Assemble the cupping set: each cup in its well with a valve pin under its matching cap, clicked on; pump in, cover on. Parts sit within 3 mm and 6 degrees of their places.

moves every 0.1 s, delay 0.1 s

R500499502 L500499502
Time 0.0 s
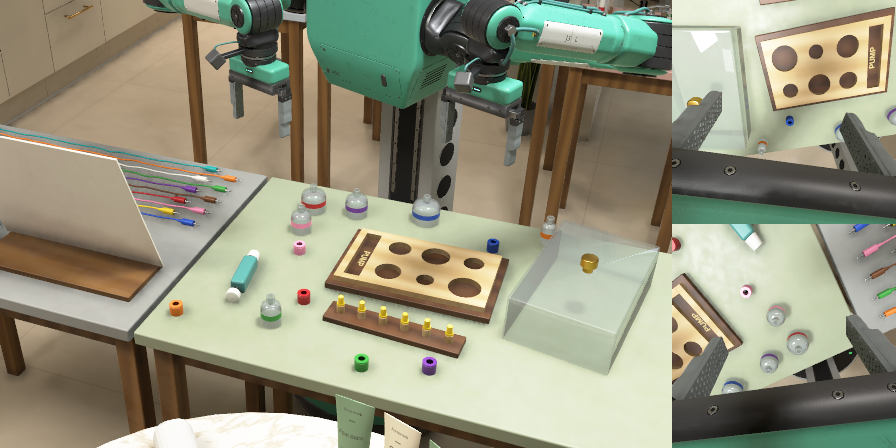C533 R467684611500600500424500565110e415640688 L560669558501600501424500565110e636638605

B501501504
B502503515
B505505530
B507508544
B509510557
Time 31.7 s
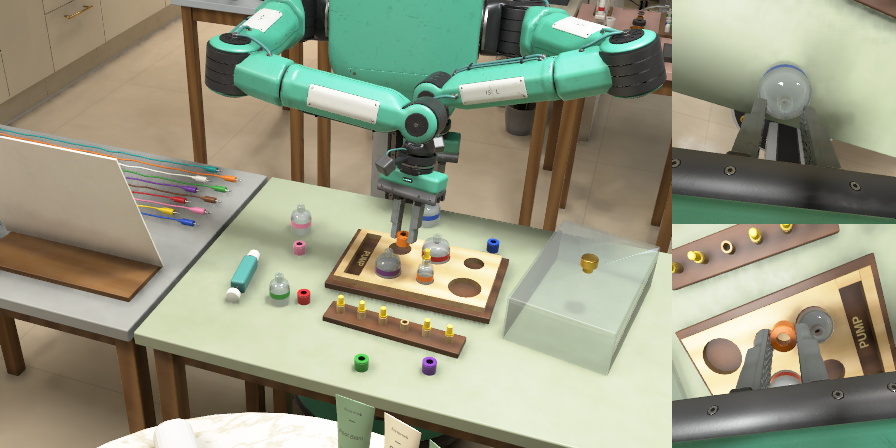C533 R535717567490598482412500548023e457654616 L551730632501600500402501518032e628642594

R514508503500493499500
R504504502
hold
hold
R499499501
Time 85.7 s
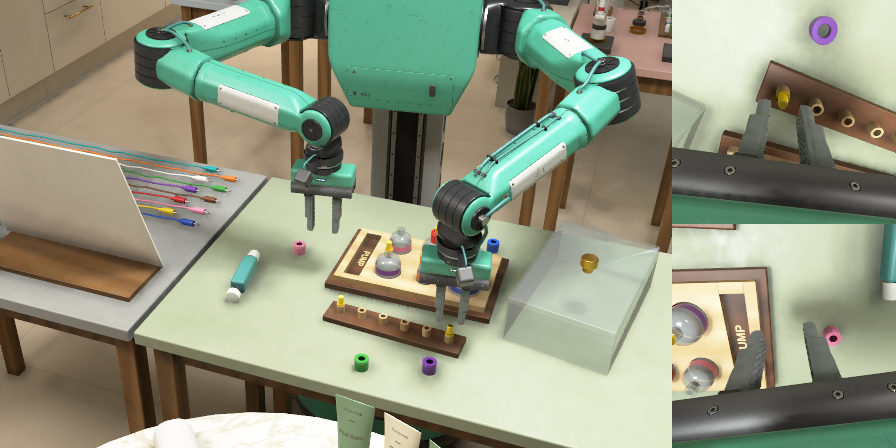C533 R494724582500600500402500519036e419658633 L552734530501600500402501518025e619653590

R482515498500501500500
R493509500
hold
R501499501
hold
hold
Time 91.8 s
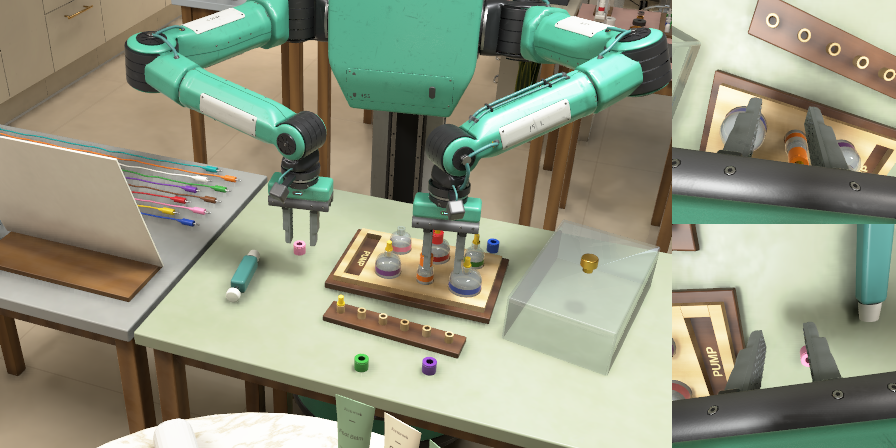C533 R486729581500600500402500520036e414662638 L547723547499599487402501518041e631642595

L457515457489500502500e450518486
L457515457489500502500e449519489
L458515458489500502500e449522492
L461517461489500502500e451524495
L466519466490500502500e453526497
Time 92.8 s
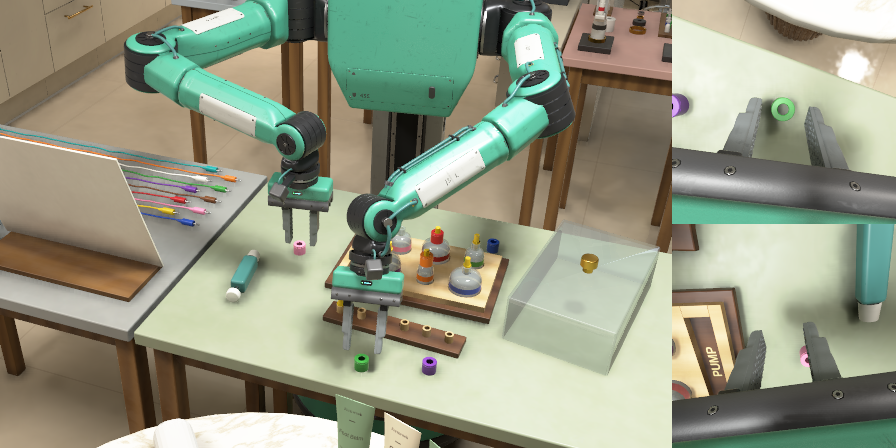C533 R486729581500600500402500520036e414662638 L515739515494592460402501518041e591659589

hold
L500508501499500500500
L500515501
L501516501
L501509500
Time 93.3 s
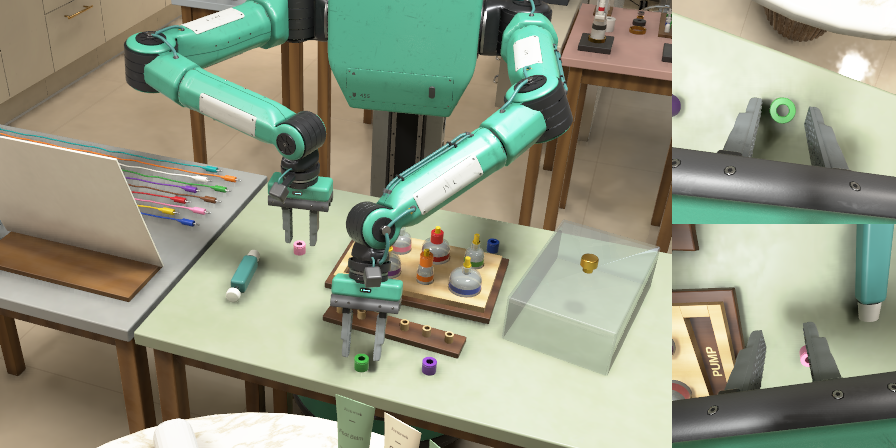C533 R486729581500600500402500520036e414662638 L514743515494591460402501517041e590661589

L501504502
L500500502
hold
hold
R501499501500500500490 L501499501500500500469
hold
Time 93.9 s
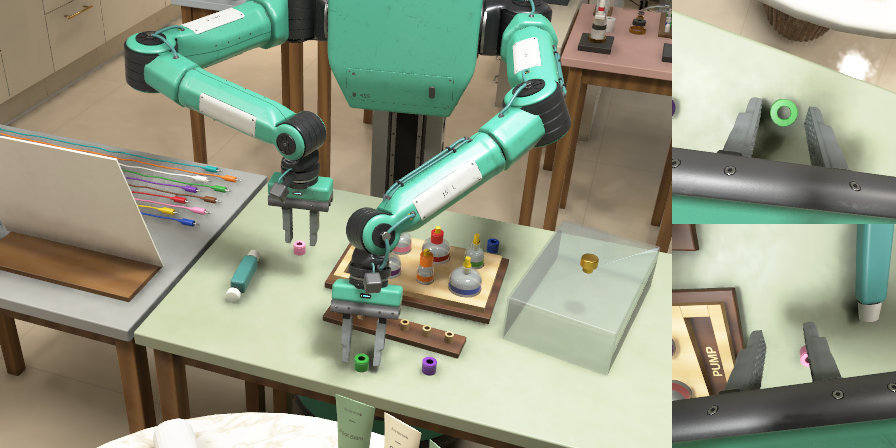C533 R486729581500600500402500520036e414662638 L514745515494591459402501518041e590663589

hold
hold
L501497503
L505489508
L511479515e517482499
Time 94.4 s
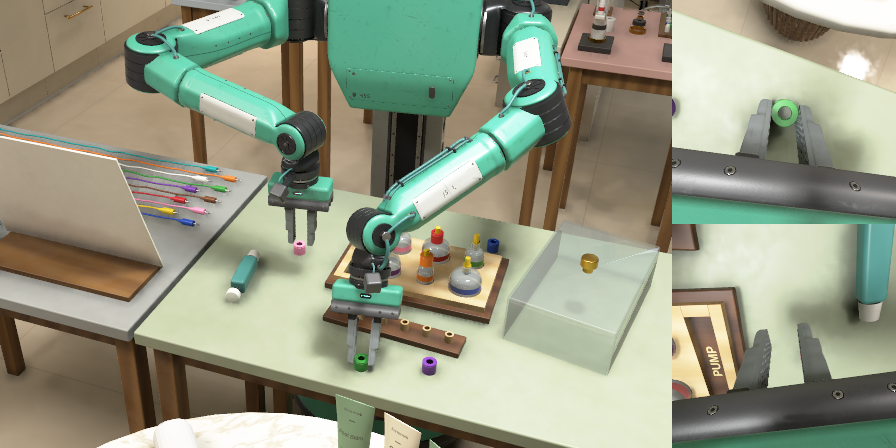C533 R486729581500600500402500520026e414662638 L515745516494591460402501518023e590663589

L523474528e535473500
R501497500 L532475541e548470503
R504492496 L539477549e552471506
R509487489 L539480550e549476509
R516491475 L540481551e548479512
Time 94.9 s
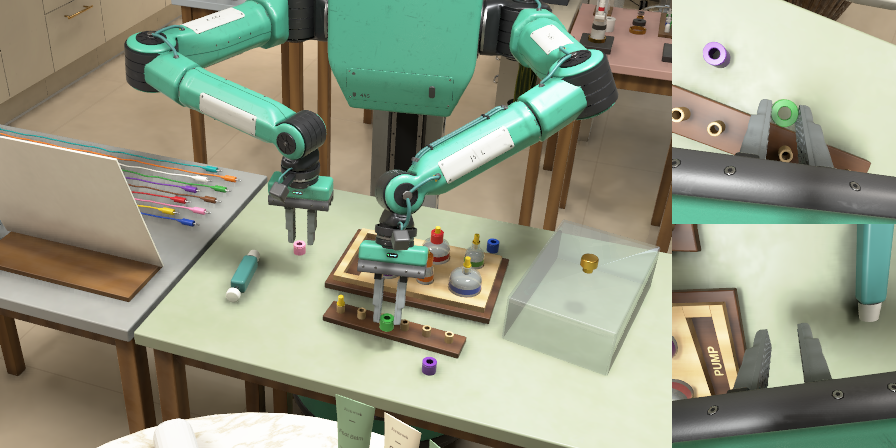C533 R487728580500600500402500520026e414661637 L527734531493591459402501518023e611648590

R523498463500499500500 L540482551e547480515
R528504457 L540482550e546482518
R529507456 L539481550501500500500e545485520
R527510459 L539481551e546487523
R522512465 L539481551e544490525
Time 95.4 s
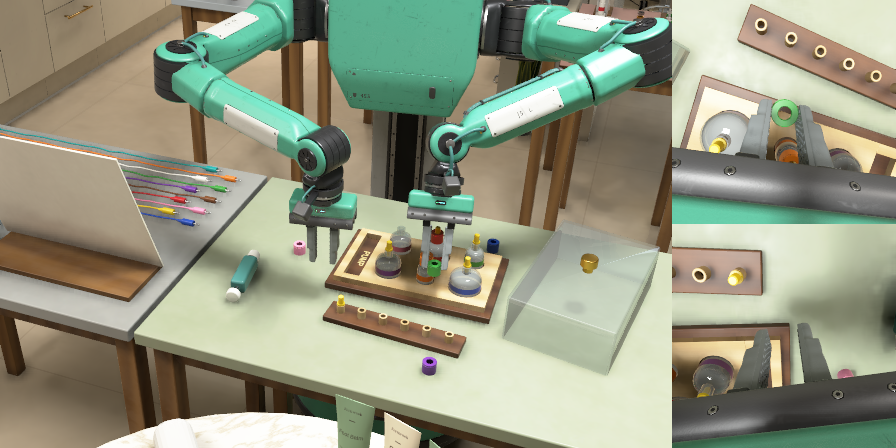C533 R498727561500600501402500519026e432662625 L549724557493591459402500518023e637637598

R514514477 L537485549e542493526
R507513488 L534489544501500499500
R501508496 L524499532
L514506520
R499500501 L505506509
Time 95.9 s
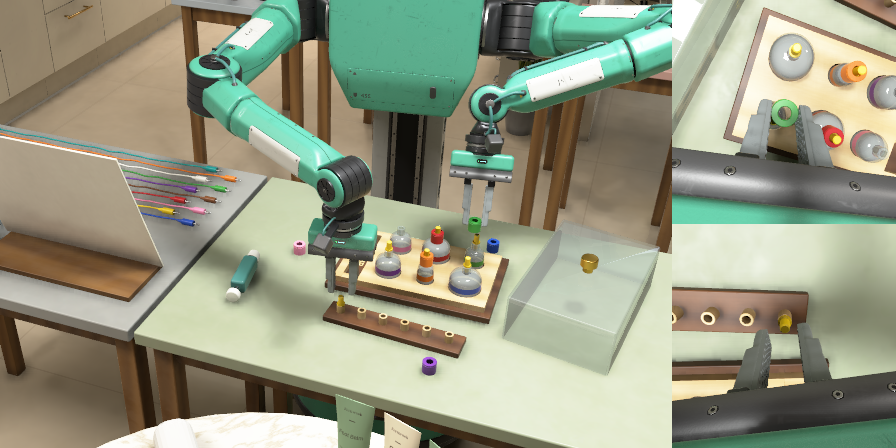C533 R505734549500600500402500519026e445666620 L568717580493591460402500518023e658635610

R499500501500499500500
hold
hold
hold
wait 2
R498499502 L498499501
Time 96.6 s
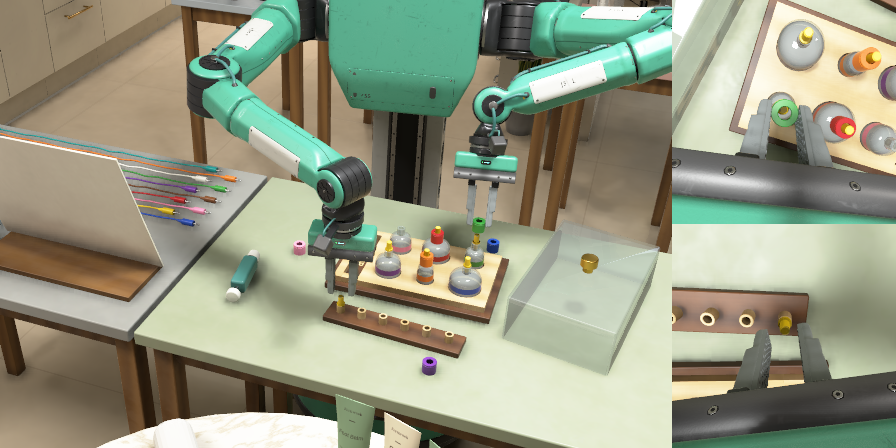C533 R505734549500600500402500518026e445666619 L569719582493592460402500518023e660636611

hold
hold
hold
R500505501 L500507501
R500511501 L500515501499500500500
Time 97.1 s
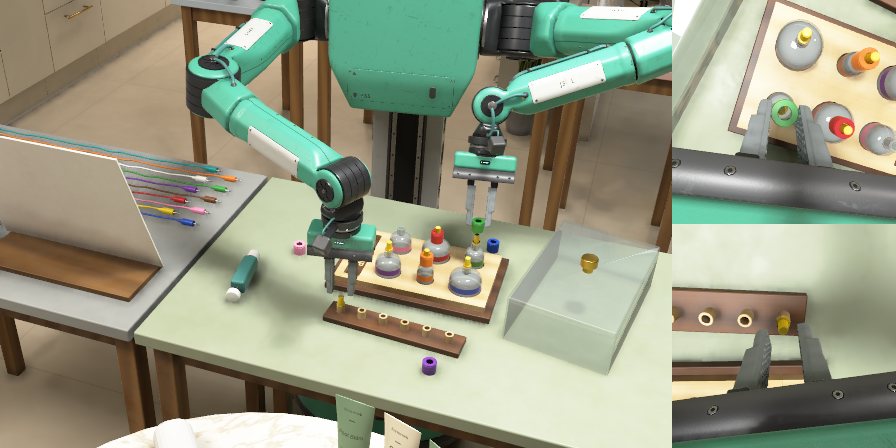C533 R505734549500600500402500518026e445666620 L569719582493592460402500518023e659636611

R499513501 L499515501
R499509500 L499511501e495504495
R499504501 L499508501
L499505501
L500502501
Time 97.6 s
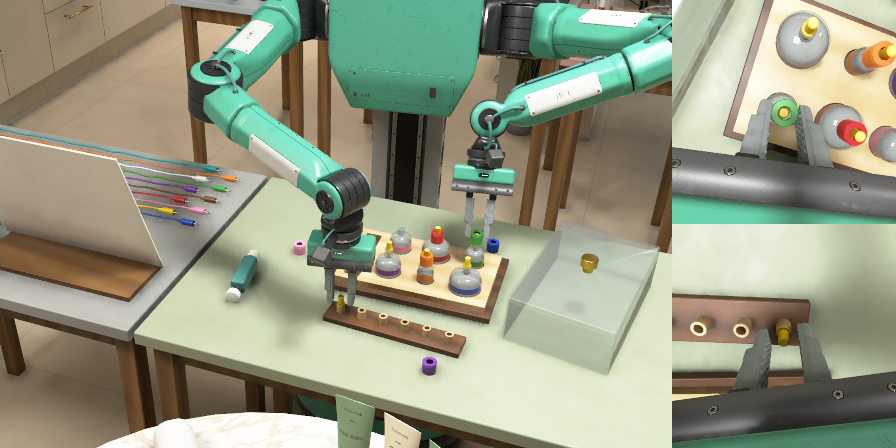C533 R505739549500600500402500518026e446669620 L569726582493591460402501518023e658639609

L500500501
hold
hold
L499504501
L499509501
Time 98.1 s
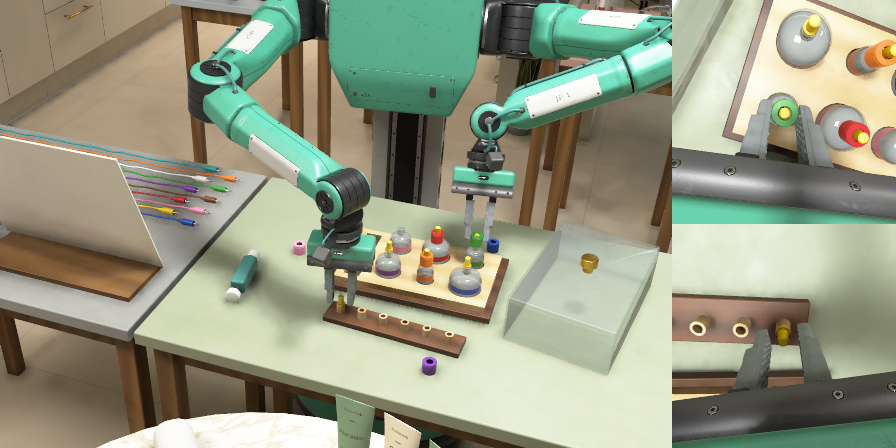C533 R505739549500600500402500518026e446669620 L569727582493591460402500518023e658639609

L499512501
L500511501
L500512501
L500514501
hold
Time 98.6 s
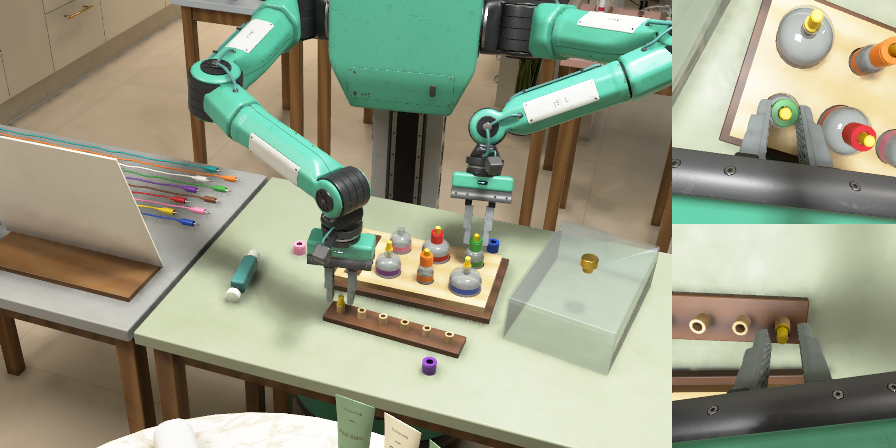C533 R505739550500600500402500518026e446669620 L569730582493590458402501518024e657642608

R500500500
L500502502
L500497502
L500495502
hold
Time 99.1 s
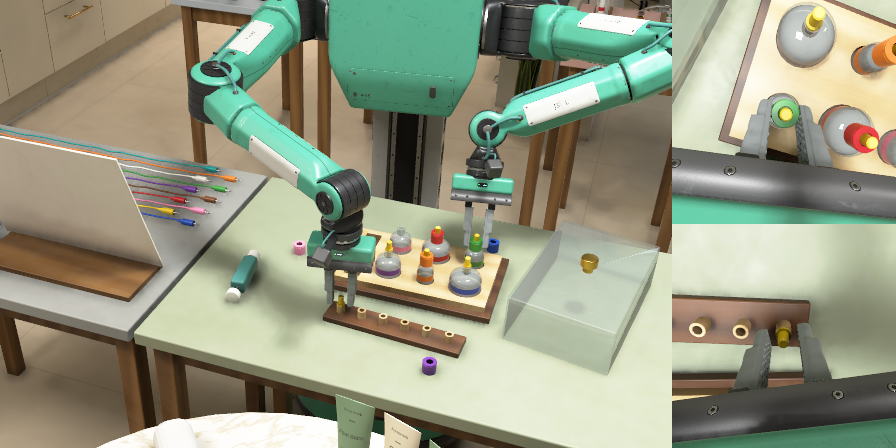C533 R505740549500600500402500518026e446669620 L569731582493591460402500518023e658642608

hold
hold
R499499501500500500482 L499499501500500500517
hold
L499499501
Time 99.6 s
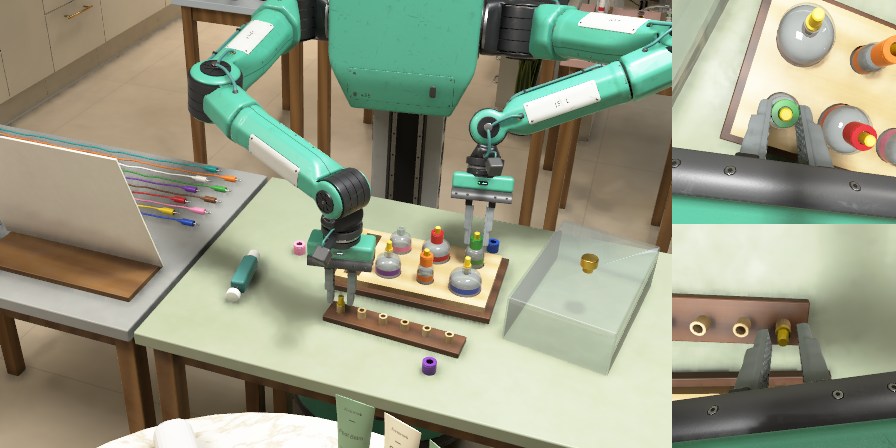C533 R505739549500600500402500518013e446669620 L569730582493591460402500518033e658642608

hold
R500498501 L500498501e496496499
R500487501 L500490503502500499500
R501473504 L501482506505500499500
R509465518 L508485517509500499500
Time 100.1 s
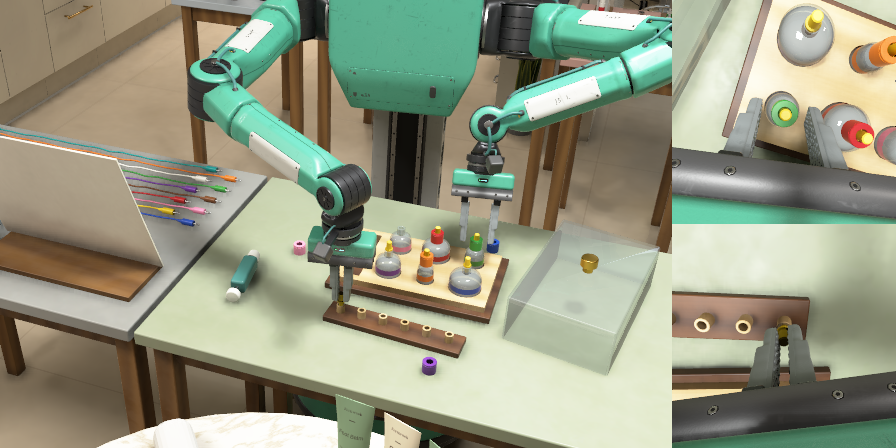C533 R505736549500600500402500518009e446668619 L569727582494592462402501518040e657640608

R519465536 L515496529513500498500
R527470548 L519509535515500497500
R532477554 L519519536516500497500e511508507
R533484555e501488500 L516525533515500498500e508514504
R532487556 L514527528514500498500e508524502
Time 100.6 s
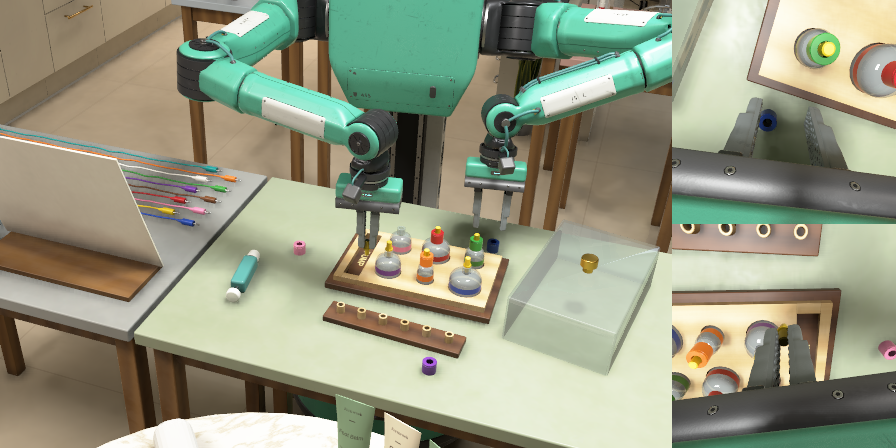C533 R518720570500600500402500518009e441659621 L578730598498599486402501518040e664640613

R531491556 L510524519511500498500e505523499
R529496551 L505519510507500499500
R521506536 L500510505504500499500
R512513521
R504511510
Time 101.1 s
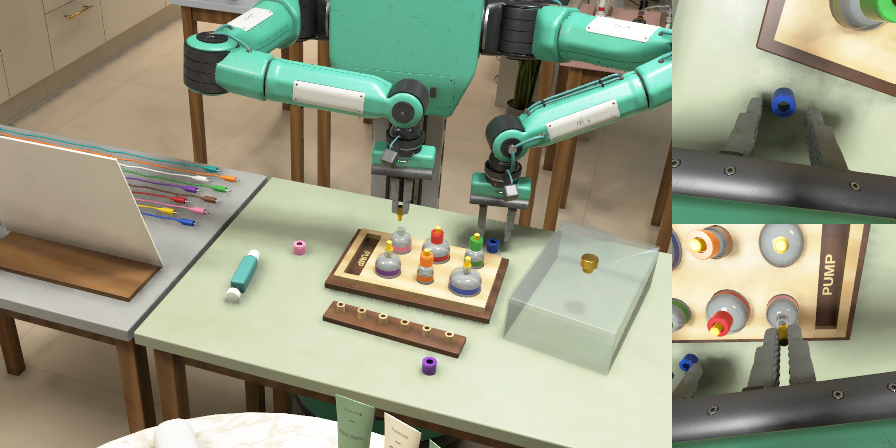C533 R533719593500600500402500518009e444655620 L582740605501600501402500518040e666648613

hold
L500499501
hold
R499500501 L500500501
R499503500 L500505501
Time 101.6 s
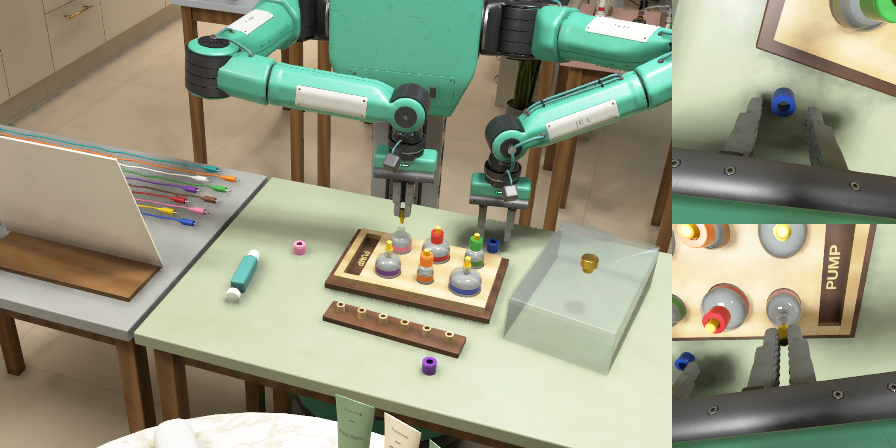C533 R534721594500600500402500518009e445657619 L582740605501600501402501518040e666648613

R499507500 L500511500
R500509501 L500513500499500500500
R500509501 L499510501
R499509501 L499505502
R499507501
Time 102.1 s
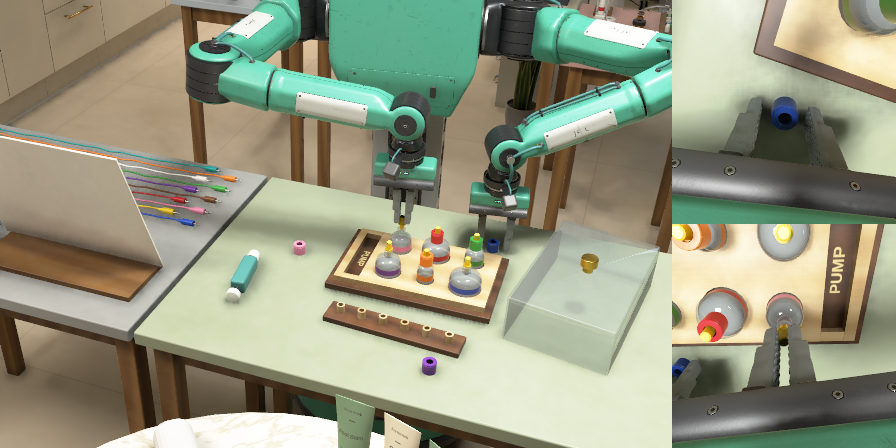C533 R534725594500600500402500518009e445659619 L582746605501600500402501518040e666651612

R499504501
hold
hold
R499500501500500500531 L499499501500500500470
hold
hold
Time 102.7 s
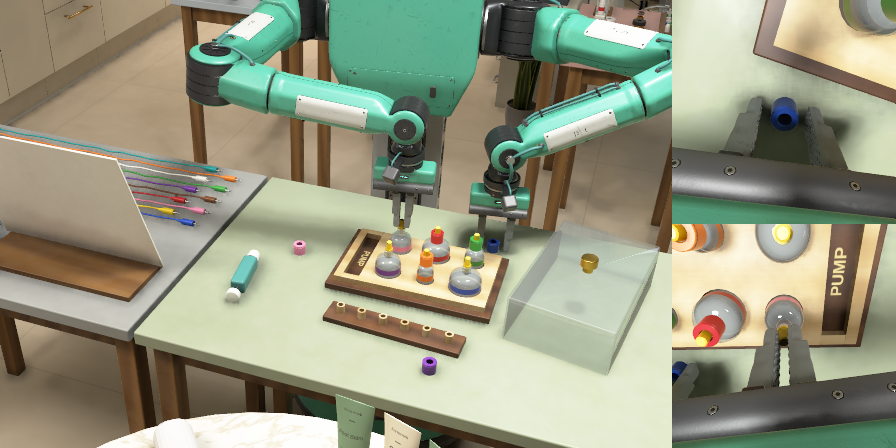C533 R534727594500600500402500518012e445660619 L582746604501600500402501518034e666651612

hold
R499493501 L499493500
R496482502 L499480499
R484478503 L497466494
R463485505 L492455485e498477502
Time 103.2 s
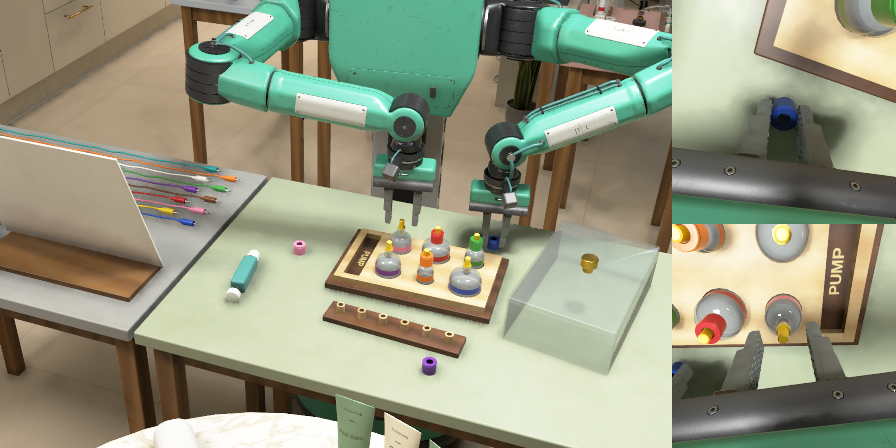C533 R533724594500600500402500518040e445659620 L582742604500600500402500518023e666650613

R447499506 L485452472e487474495
R441511506 L479456460
R442520505 L477466452
R444523505 L477474448
R447524506 L476482447e467492479
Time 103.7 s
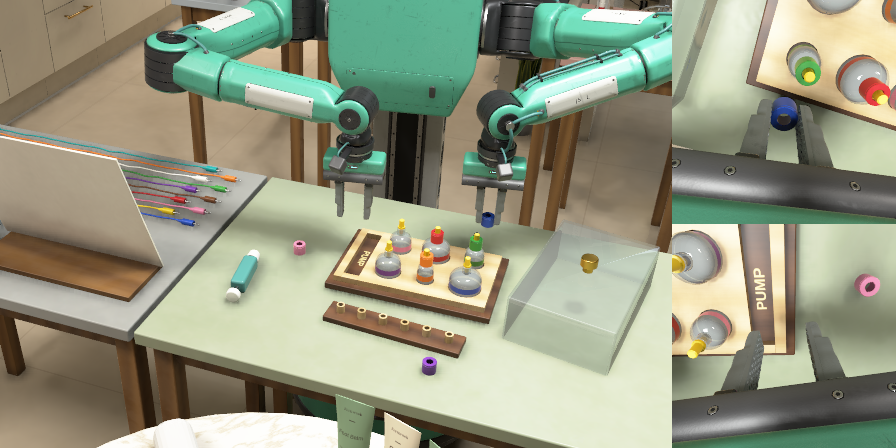C533 R508725597500600500402500518040e422659631 L574720587501600500402501518023e659639610

R451524506 L476490449e464496478
R460524505 L480501459e469503481
R476520503 L489512476e480508487
R490515502 L497515490
R498506501 L501509498
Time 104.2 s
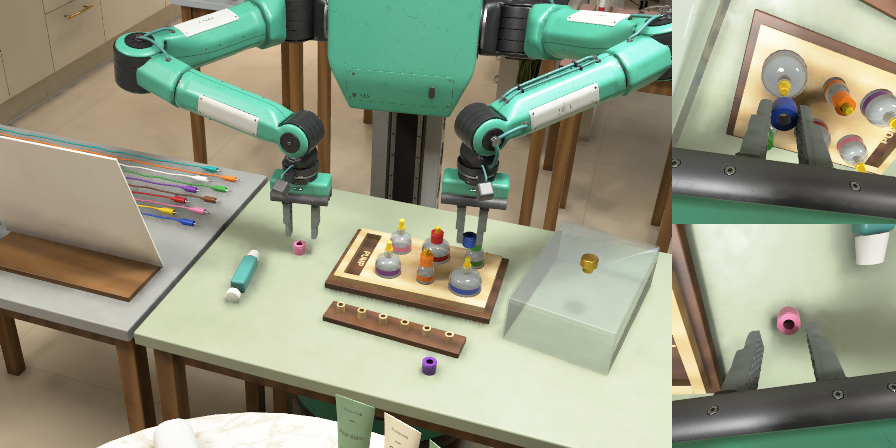C533 R485738600501600501402500518040e406665645 L562718564501600501402501518023e644638601

hold
L500499501500500500500
hold
hold
R500499501
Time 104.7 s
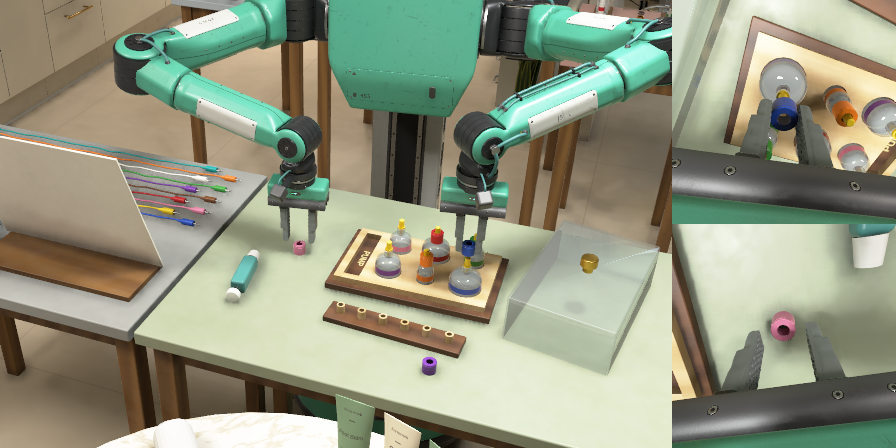C533 R484740600500600500402500518040e406666646 L562720563501600500402501518023e643639600

hold
R501499501 L501499502
hold
L501499501
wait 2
R500506501e502500498 L500507501
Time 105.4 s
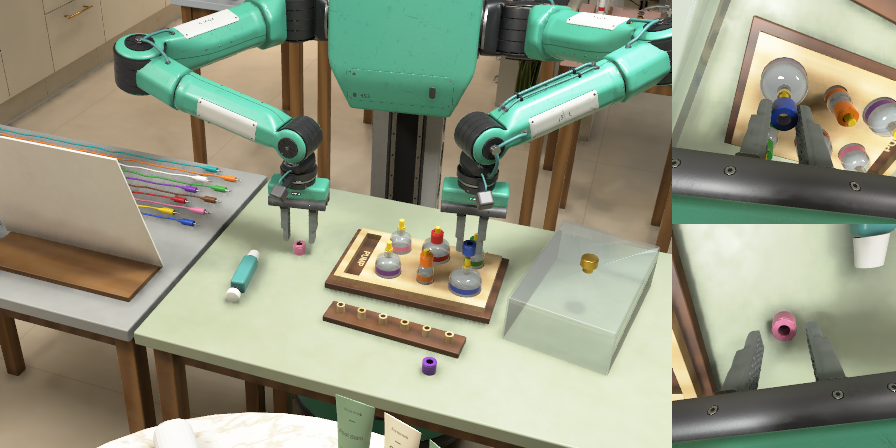C533 R485740600500600500402500518040e406666645 L563720563501600500402501518023e644639601

R500513501499500500500 L500513501
R500514500 L500514501
R500510500 L500512501
L500509501
R500501502 L500505501
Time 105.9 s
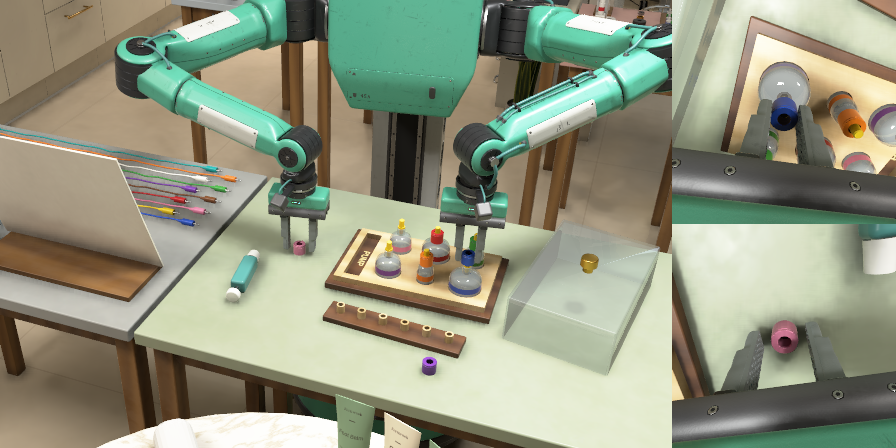C533 R485745600500600500402500518040e407668645 L563726563501600500402501518023e643642600

L500502501
hold
hold
hold
L500504501
L500509501
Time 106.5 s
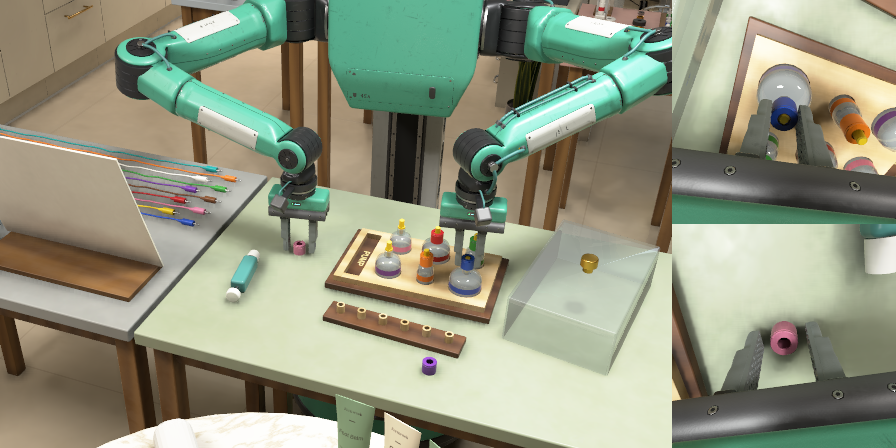C533 R485746600500600500402500518040e407668645 L563728563501600500402501518023e643643599

L500511501
L500510501
L500511501
L500513501500500500500
hold
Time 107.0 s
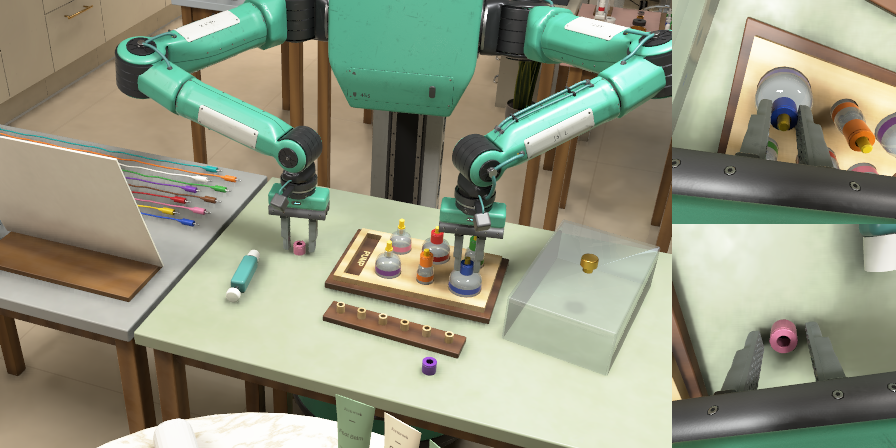C533 R485745601500600499402500518040e407668645 L563730563501600500402501518023e643645599

L501511501e497502498
L501504502
L501498502
L500496502
hold
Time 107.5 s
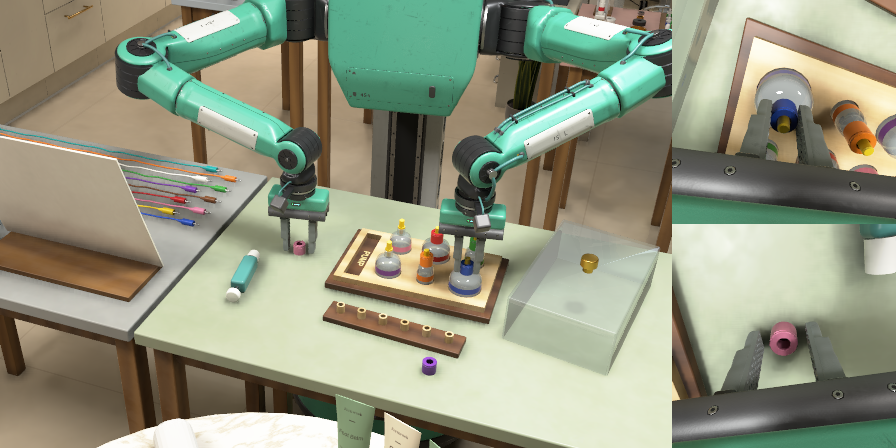C533 R485746600500600500402500518040e407668645 L563731563501600500402501518023e643644599

L500497502
hold
R500499501500500500470 L500499501500500500517
hold
hold
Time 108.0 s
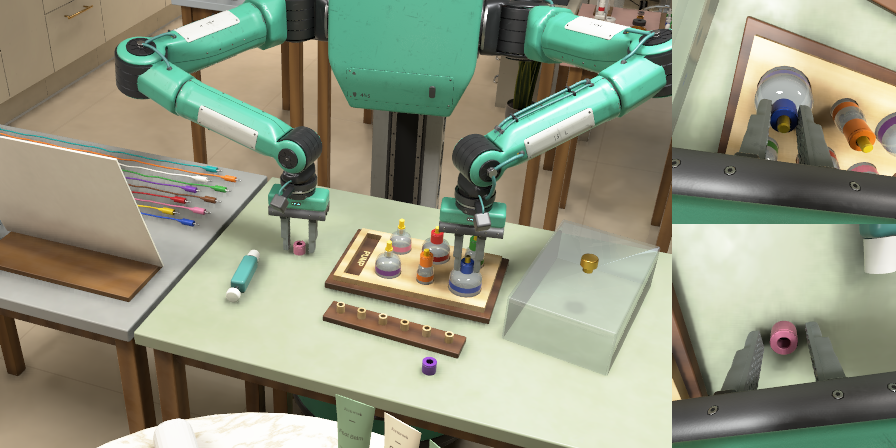C533 R485746600500600500402500518034e407668645 L563730563501600500402501518033e643644599

hold
R501498501 L500497500
R505489500 L499488497499500500500
R513479500 L496480491498500500500
R528472499 L490483474496500501500
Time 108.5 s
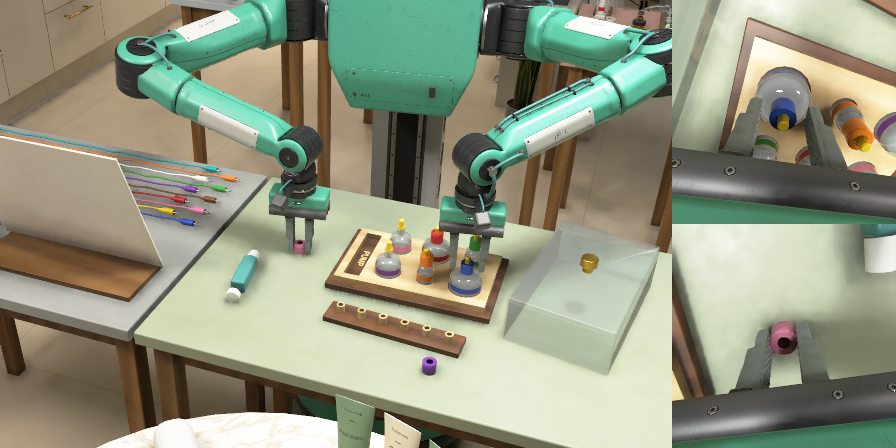C533 R485744600500600500402500518023e407667644 L562729562501600499402501518040e643643599

R542470497 L483493456495500501500e473502488
R550469495 L480505445494500501500e464508484
R553471496 L479512444493500501500e460514483
R554471496500501500500 L479515445493500501500e459520484
R554473497 L479516446493500501500e457522486
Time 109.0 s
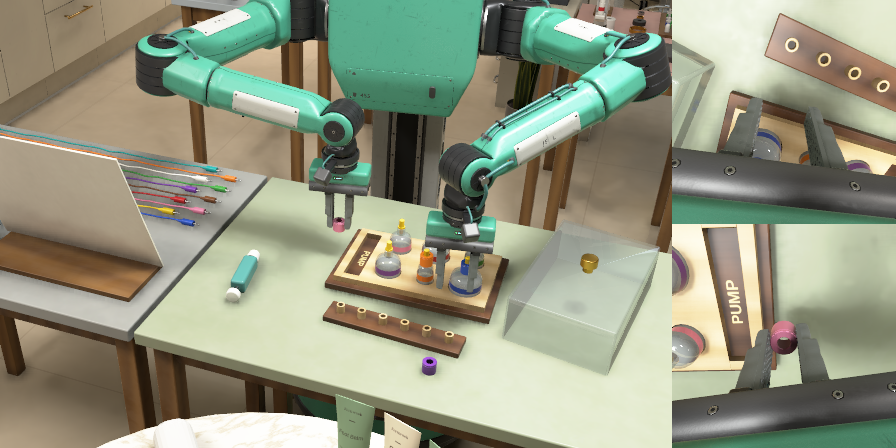C533 R507729597500600500402500518023e422661631 L553727540499600491402501518040e629645594

R551476497 L480518450493500501500e456523488
R546482498 L483519457494500501500
R533492498 L488519471495500501500
R519502499 L494516485
R508505501 L498509495498500500500
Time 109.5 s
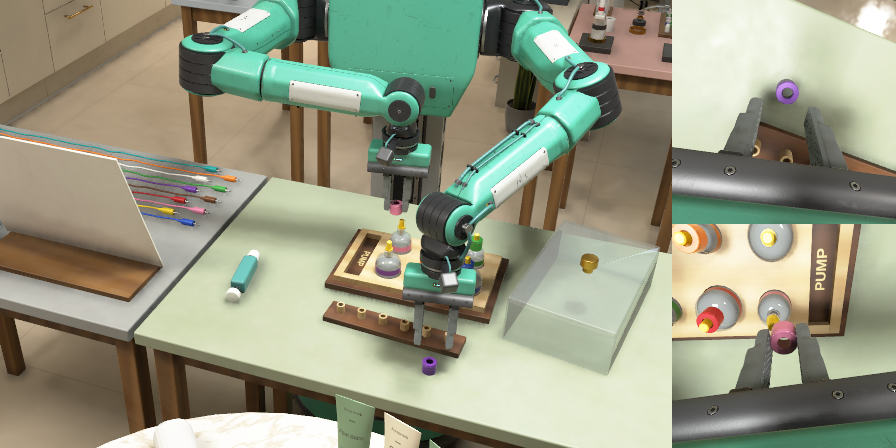C533 R532718594499600500402499519023e444656620 L543737516497598482402500518040e609656589

hold
L500499501
L500499501499500500500
hold
hold
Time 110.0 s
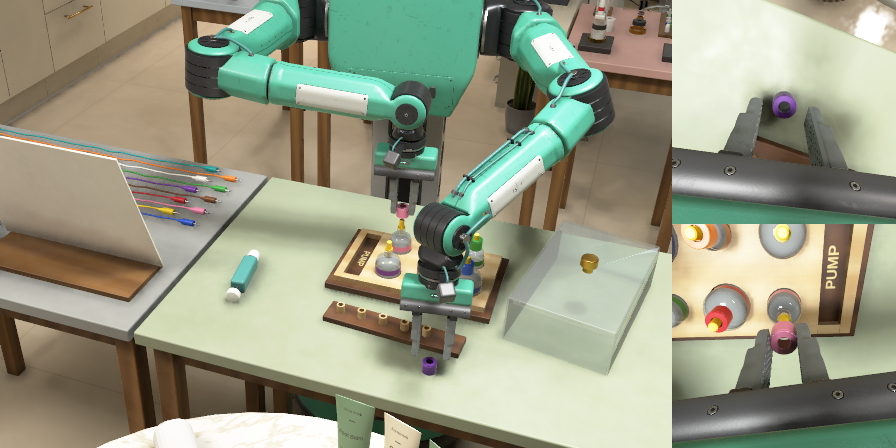C533 R534720594500600500402500519023e446657619 L543740514497598480402501518040e608658589

R500499501
hold
L499498501
hold
L499498502
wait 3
R499507501 L500507501
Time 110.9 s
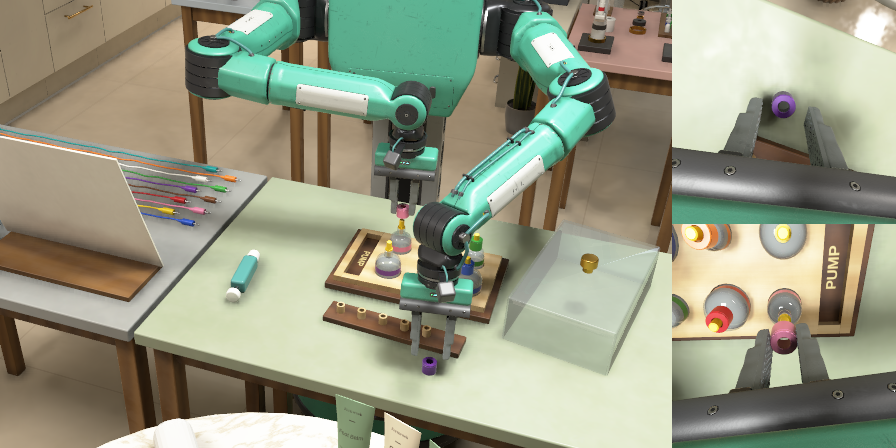C533 R534720594500600500402500519023e446657619 L543739514497598480402501518040e608658589

R499514501 L500514501
R499515500 L499515501
R500511501 L499509500
R500508502 L500504501
R500505501
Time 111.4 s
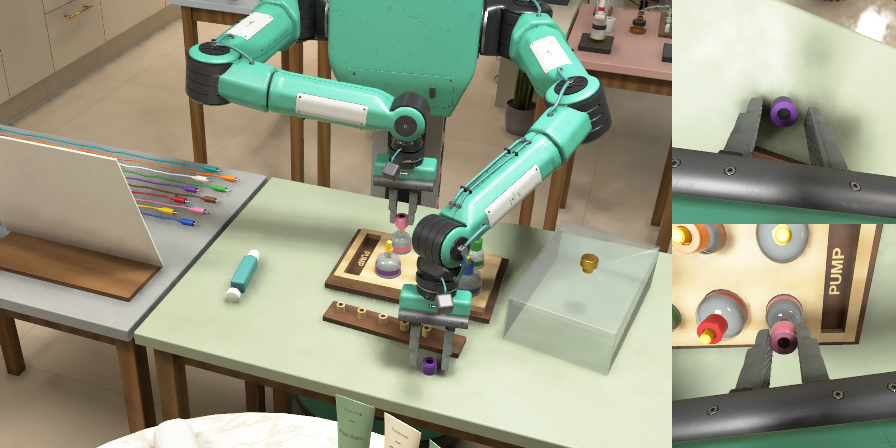C533 R534726594500600500402500519023e446660619 L542745514497598480402501518040e607661589

R500503501
hold
hold
hold
R499504501
R499509501
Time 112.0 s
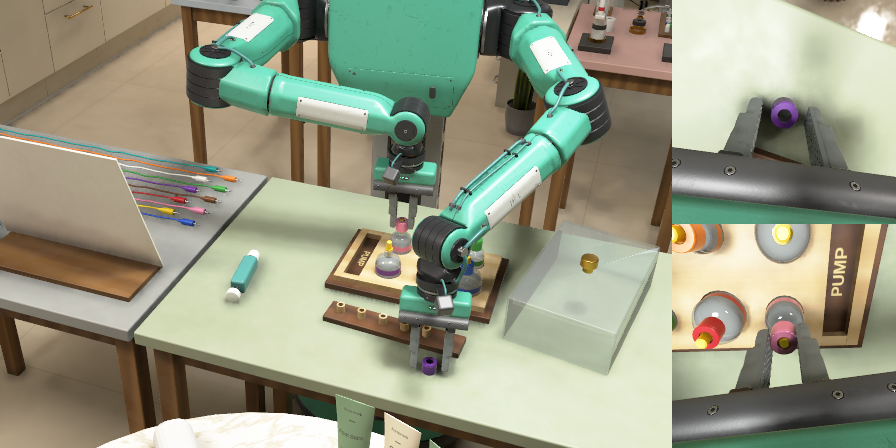C533 R534727594500600500402500519023e446661619 L542746514497598480402501518040e607662589

R499511501
R500511501
R500513501
R500514501
R499513501
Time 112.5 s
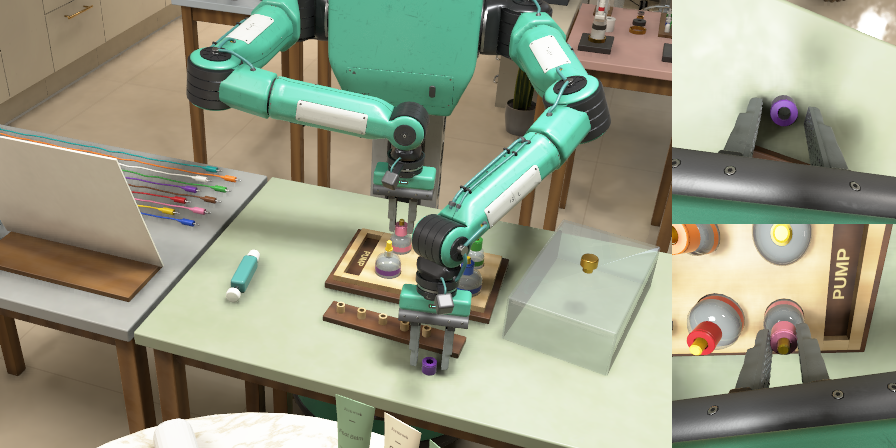C533 R534730594500600499402500519023e446663619 L542745514497598479402501518040e607662589

R499510501
R499503501
R499497501
R499496501
hold
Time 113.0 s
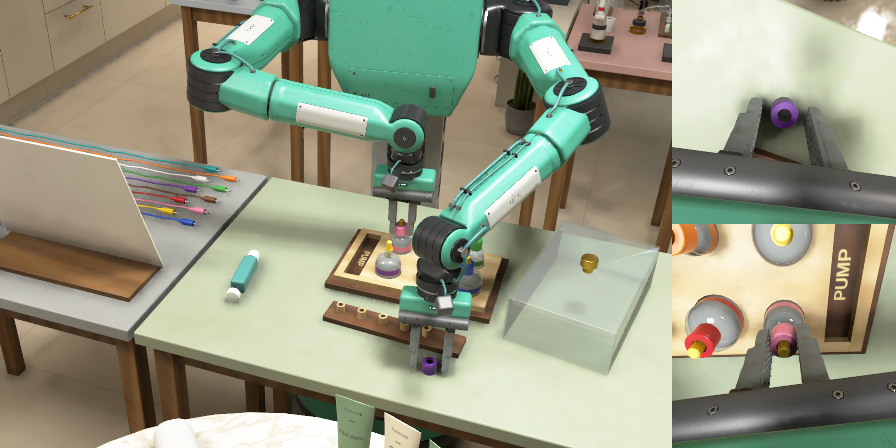C533 R534731594500600500402500519023e446663619 L542746514497598480402501518040e607662589

hold
hold
R500498501
R500500501
R500506501
